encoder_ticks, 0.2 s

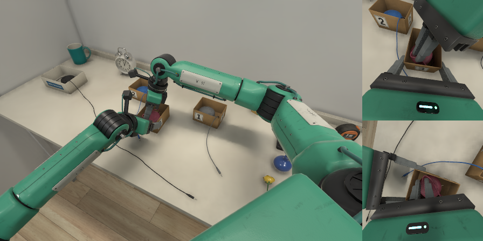R joints 63 39 -63 88 -95 81 -22, 657 -177 833, 3 40 -92, 90 -41 -14, 12. L joints 54 10 -69 91 -143 54 22, 634 -169 824, 47 -61 -64, -79 -61 0, 88. Torso joints 559. Camera 127 -40 1351, 61 -33 -72, -48 -88 0
2767,2497,1333,3047,965,2967,1796,12,2668,2157,1261,3082,418,2664,2301,88,559

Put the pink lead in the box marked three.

2775,2533,1348,3087,972,2974,1823,12,2668,2157,1261,3082,419,2665,2301,83,559
